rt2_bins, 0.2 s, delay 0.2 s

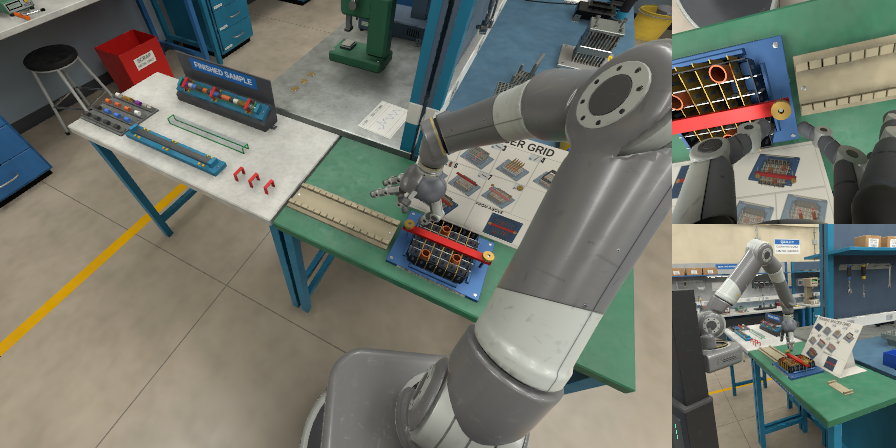R 577 -9 107, 1 1 -100, 61 80 1, 37, tips 0 -31 176, 30 124 157, 0 29 178, -30 125 157. Base. Camera 12 163 816, 58 5 -81, 9 -100 0

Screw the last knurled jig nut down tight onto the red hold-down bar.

0 123 130 127 132 124 70 194 128 128 128 128 128 128 128 128 128 128 128 128 128 128 128
